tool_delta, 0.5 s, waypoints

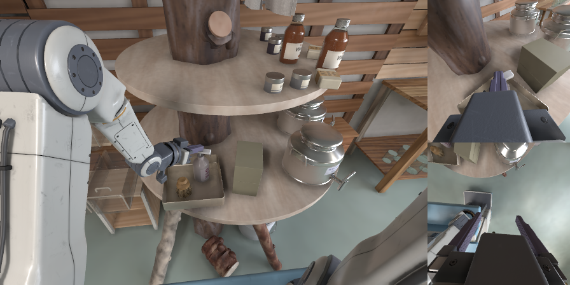R 366 116 256, 0 100 0, 99 0 10, 80. L -50 474 512, 49 50 71, 83 0 -56, 0. Camera 638, 0 66 75, 100 0 0

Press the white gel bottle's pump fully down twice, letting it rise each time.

R500500500 L475501510500498500500
